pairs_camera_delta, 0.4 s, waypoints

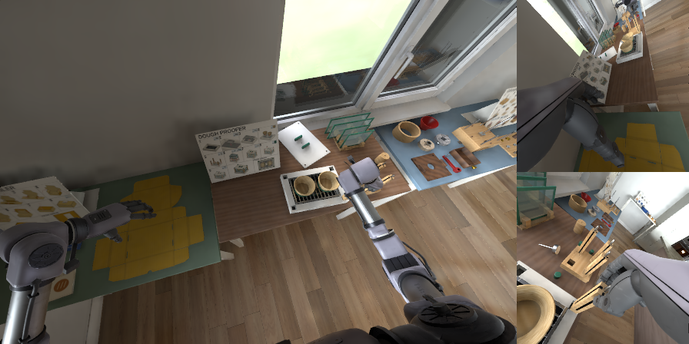R 466 62 793, -4 50 86, 98 -16 14, 17, tips 15 31 124, 22 63 125, 5 63 125, -12 42 56, -28 40 51. L -406 179 569, 0 45 89, -68 65 -33, 96, tips 15 12 123, 26 -105 124, 5 -106 125, -16 -106 122, -40 -102 103. Base. Head -17 63. Camera 1802, 0 -45 -89

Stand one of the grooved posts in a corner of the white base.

R: position x=+6 y=-6 z=+10 rotation rx=-3.0 ry=-2.8 rz=-0.2 grip=-15 thumb thumb_x=+7 thumb_y=+43 thumb_z=-23 index index_x=-2 index_y=-24 index_z=-11 middle middle_x=+0 middle_y=-21 middle_z=-11 ring ring_x=+0 ring_y=+0 ring_z=+0 little little_x=+0 little_y=+0 little_z=+0 | L: position x=+1 y=-1 z=+0 rotation rx=+0.1 ry=+0.0 rz=+0.0 thumb thumb_x=+0 thumb_y=+0 thumb_z=+0 index index_x=+0 index_y=+0 index_z=+0 middle middle_x=+0 middle_y=+0 middle_z=+0 | base forward=+0 left=+0 turn_left=+0.0 | head pan=+0.2 tilt=+0.0
